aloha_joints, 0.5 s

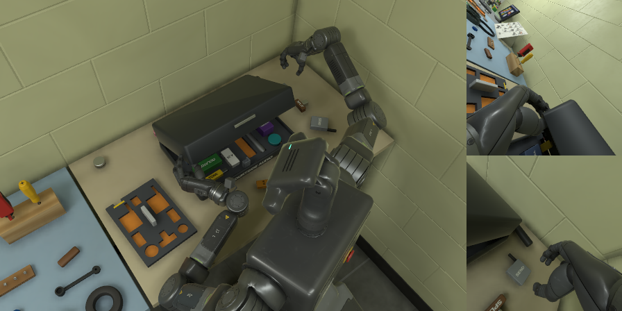R joints 14 64 23 74 65 -78 -19, 417 -662 127, 0 0 -100, 99 -11 0, 44, tips 15 17 124, 24 76 125, 7 76 125, -10 40 66, -21 39 59. L joints 39 4 -80 103 -55 -91 169, 463 -92 164, 83 -55 6, -55 -84 -2, 2, tips 14 -38 124, 23 -55 126, 7 -55 125, -10 -43 56, -22 -42 51. Torso joints 304. Base. Camera -101 427 1268, 33 -46 -82, -81 -59 0
[0.685, 0.072, -1.405, 1.800, -0.961, -1.589, 2.942, 0.02, 0.014, -0.038, 0.124, 0.023, -0.055, 0.126, 0.007, -0.055, 0.125, -0.010, -0.043, 0.056, -0.022, -0.042, 0.051, 0.239, 1.119, 0.408, 1.294, 1.132, -1.366, -0.337, 0.46, 0.015, 0.017, 0.124, 0.024, 0.076, 0.125, 0.007, 0.076, 0.125, -0.010, 0.040, 0.066, -0.021, 0.039, 0.059, 0.304, 0.000, 0.000, 0.000]

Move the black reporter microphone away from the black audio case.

[0.624, 0.089, -1.387, 1.871, -0.845, -1.607, 2.832, 0.27, 0.015, -0.024, 0.124, 0.024, -0.069, 0.125, 0.006, -0.071, 0.125, -0.010, -0.041, 0.060, -0.022, -0.041, 0.054, 0.239, 1.119, 0.408, 1.294, 1.132, -1.366, -0.337, 0.45, 0.015, 0.017, 0.125, 0.024, 0.076, 0.125, 0.007, 0.077, 0.125, -0.010, 0.040, 0.065, -0.021, 0.039, 0.059, 0.304, 0.000, 0.000, 0.000]
